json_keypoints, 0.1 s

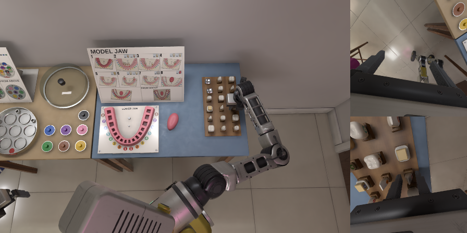R 239 -586 38, 0 0 -100, -60 -80 0, 32. L 414 375 259, 0 0 -100, 0 -100 0, 110. Base. Camera 60 -99 1207, 26 -19 -95, -61 -79 -1
{"right": {"points": [239.4, -586.4, 158.5, 254.9, -565.7, 38.4, 223.5, -607.3, 38.5]}, "left": {"points": [413.5, 375.3, 379.1, 413.5, 310.2, 259.1, 413.5, 440.2, 259.1]}, "base": [0.0, 0.0, 0.000]}

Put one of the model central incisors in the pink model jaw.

{"right": {"points": [239.3, -586.3, 159.3, 245.3, -578.4, 39.3, 233.2, -594.5, 39.4]}, "left": {"points": [413.6, 375.3, 379.1, 413.6, 310.2, 259.1, 413.6, 440.2, 259.1]}, "base": [-0.2, 0.0, 0.000]}
